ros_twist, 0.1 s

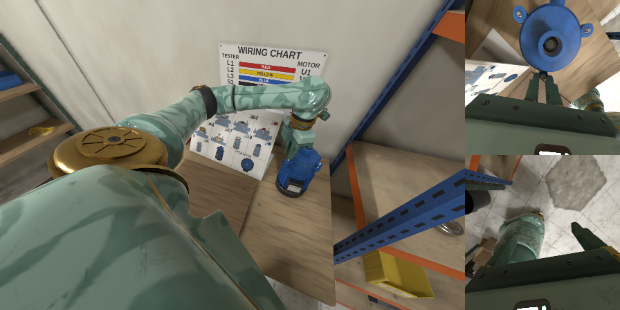R 258 -288 -13, 0 -1 -100, -12 -99 1, 110. L 483 262 214, 0 0 -100, -45 -89 0, 14. Base. Head 55 46. Camera 104 66 599, 40 57 -72, 82 -57 0

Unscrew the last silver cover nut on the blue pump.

right_twist: {linear: {x: 0.000, y: 0.000, z: 0.000}, angular: {x: 0.00, y: 0.00, z: 0.00}}
right_gripper: {position: 0.110}
left_twist: {linear: {x: 0.007, y: -0.003, z: 0.005}, angular: {x: 0.01, y: 0.03, z: -1.30}}
left_gripper: {position: 0.014}
cmd_vel: {linear: {x: 0.000, y: 0.000}, angular: {z: 0.00}}
head: {pan: 0.00, tilt: 0.00}
